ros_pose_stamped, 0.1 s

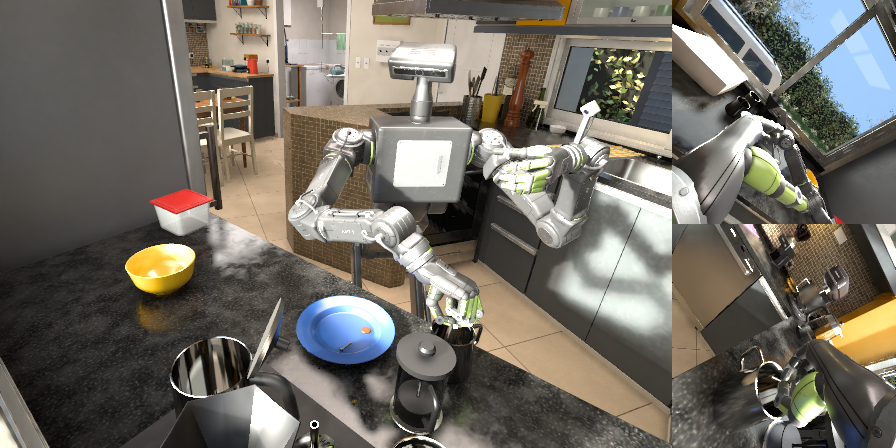R 657 -76 96, 35 8 -93, 42 88 23, 0, tips 18 37 106, 19 52 108, 7 44 65, -10 42 57, -21 41 52. L 456 49 356, -28 -96 -5, -96 27 5, 96, tips 15 12 123, 21 -106 124, 4 -106 125, -13 -107 122, -28 -104 102. Camera 1185 -361 584, -89 9 -45, 9 100 3
right_pose: {position: {x: 0.6566, y: -0.0759, z: 0.0963}, orientation: {x: 0.232, y: 0.956, z: 0.080, w: 0.162}}
right_gripper: {position: 0.0000}
right_thumb: {thumb_x: 0.0176, thumb_y: 0.0372, thumb_z: 0.1064}
right_index: {index_x: 0.0191, index_y: 0.0524, index_z: 0.1076}
right_middle: {middle_x: 0.0069, middle_y: 0.0439, middle_z: 0.0645}
right_ring: {ring_x: -0.0097, ring_y: 0.0419, ring_z: 0.0574}
right_little: {little_x: -0.0214, little_y: 0.0414, little_z: 0.0521}
left_pose: {position: {x: 0.4565, y: 0.0490, z: 0.3564}, orientation: {x: 0.451, y: -0.569, z: 0.399, w: 0.560}}
left_gripper: {position: 0.0960}
left_thumb: {thumb_x: 0.0150, thumb_y: 0.0119, thumb_z: 0.1231}
left_index: {index_x: 0.0211, index_y: -0.1056, index_z: 0.1242}
left_middle: {middle_x: 0.0040, middle_y: -0.1062, middle_z: 0.1253}
left_ring: {ring_x: -0.0126, ring_y: -0.1069, ring_z: 0.1215}
left_little: {little_x: -0.0282, little_y: -0.1044, little_z: 0.1022}

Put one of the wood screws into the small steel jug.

right_pose: {position: {x: 0.6566, y: -0.0761, z: 0.0964}, orientation: {x: 0.232, y: 0.956, z: 0.080, w: 0.162}}
right_thumb: {thumb_x: 0.0176, thumb_y: 0.0332, thumb_z: 0.1064}
right_index: {index_x: 0.0191, index_y: 0.0554, index_z: 0.1076}
right_middle: {middle_x: 0.0069, middle_y: 0.0439, middle_z: 0.0653}
right_ring: {ring_x: -0.0098, ring_y: 0.0420, ring_z: 0.0572}
right_little: {little_x: -0.0213, little_y: 0.0407, little_z: 0.0520}
left_pose: {position: {x: 0.4566, y: 0.0491, z: 0.3564}, orientation: {x: 0.451, y: -0.569, z: 0.399, w: 0.560}}
